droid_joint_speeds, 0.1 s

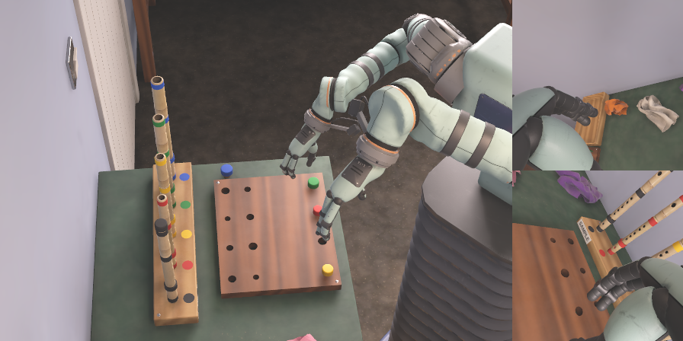R joints -47 34 21 136 53 -64 29, 192 -426 155, 1 -1 -100, 98 -18 1, 40, tips 13 13 104, 20 66 105, 6 66 106. L joints 122 23 -75 62 119 -107 100, 503 -79 596, 0 0 -100, -100 0 0, 81, tips 13 10 103, 18 -89 104, 3 -90 105. Torso joints 409. Base. Camera 1174 382 1668, -46 -45 -77, -69 73 -1

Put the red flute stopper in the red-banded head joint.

[-0.02, -0.67, -0.61, -0.41, -0.90, 0.59, -0.42, 0.50, 0.000, 0.000, 0.000, 0.000, 0.000, 0.000, 0.000, 0.000, 0.000, 0.00, -0.02, 0.00, -0.03, 0.00, 0.00, -0.01, 0.00, 0.000, 0.000, 0.000, 0.000, 0.000, 0.000, 0.000, 0.000, 0.000, -0.001, 0.000, 0.000, 0.00]
